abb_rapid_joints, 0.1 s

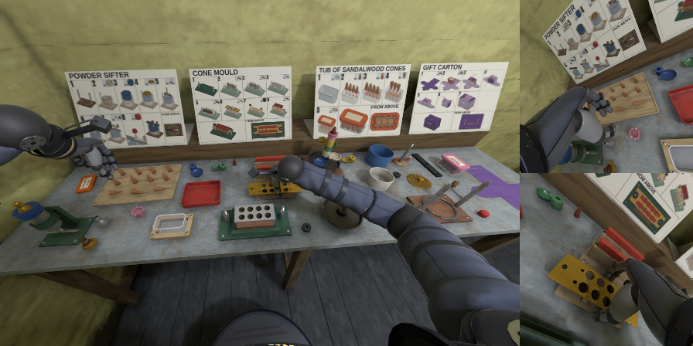R joints 53 32 -63 105 29 -84 61, 570 -113 28, 0 0 -100, 100 -2 0, 67, tips 15 6 124, 24 88 125, 6 88 125, -10 40 66, -21 39 59. L joints 108 76 -97 115 -114 78 -120, 521 378 209, 1 0 -100, -95 -32 0, 22, tips 15 -29 124, 24 -65 126, 6 -66 125, -10 -40 66, -21 -39 59. Torso joints 615. Base. Camera 131 -8 549, 71 -7 -70, -10 -100 0
T_ROB_R: MoveAbsJ [52.9,32.2,-62.6,104.5,28.7,-84.3,60.9], vmax, fine, tool0;
T_ROB_R: g_MoveTo 66.7;
T_ROB_R: Set_thumb [14.5,6.0,124.2];
T_ROB_R: Set_index [23.9,87.7,125.5];
T_ROB_R: Set_middle [6.4,87.8,125.1];
T_ROB_R: Set_ring [-10.2,40.3,66.2];
T_ROB_R: Set_little [-21.4,38.7,59.4];
T_ROB_L: MoveAbsJ [107.5,75.5,-97.2,115.2,-113.9,77.6,-119.6], vmax, fine, tool0;
T_ROB_L: g_MoveTo 22.0;
T_ROB_L: Set_thumb [14.7,-28.6,124.1];
T_ROB_L: Set_index [23.9,-65.3,125.6];
T_ROB_L: Set_middle [6.2,-65.9,125.4];
T_ROB_L: Set_ring [-9.9,-40.0,66.0];
T_ROB_L: Set_little [-21.0,-38.9,59.5];
Set_torso [614.8];
Set_base [0.0,0.0,0.0];

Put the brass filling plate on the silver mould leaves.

T_ROB_R: g_MoveTo 55.9;
T_ROB_R: Set_thumb [14.5,12.0,124.2];
T_ROB_R: Set_index [23.9,82.7,125.5];
T_ROB_R: Set_middle [6.4,82.8,125.1];
T_ROB_R: Set_ring [-10.2,40.2,66.3];
T_ROB_R: Set_little [-21.1,38.5,59.4];
T_ROB_L: g_MoveTo 22.3;
T_ROB_L: Set_thumb [14.8,-29.0,123.9];
T_ROB_L: Set_index [24.1,-65.8,125.7];
T_ROB_L: Set_middle [6.1,-65.8,125.3];
T_ROB_L: Set_ring [-9.9,-39.9,65.9];
T_ROB_L: Set_little [-20.7,-38.8,59.5];
